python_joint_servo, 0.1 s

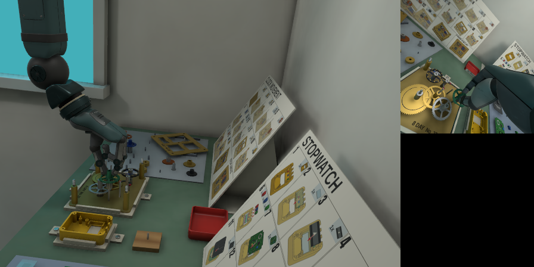R joints 38 54 122 -36 0, 447 -281 889, 3 -3 -100, 79 -61 4, 0, tips 15 36 124, 16 57 125, 7 44 64. Torso joints 792. Base. Camera 257 -950 1230, 49 80 -33, 87 -49 10
arm.servo_j([0.660, 0.946, 2.136, -0.629, 0.002])
arm.gripper.move(0.000)
arm.move_thumb(0.015, 0.036, 0.124)
arm.move_index(0.016, 0.057, 0.125)
arm.move_middle(0.007, 0.044, 0.064)
torso.move(0.792)
base.move(0.000, 0.000, 0.000)

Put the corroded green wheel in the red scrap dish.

arm.servo_j([0.661, 0.878, 2.152, -0.576, 0.001])
arm.move_thumb(0.016, 0.043, 0.122)
arm.move_index(0.017, 0.052, 0.123)
arm.move_middle(0.007, 0.045, 0.062)
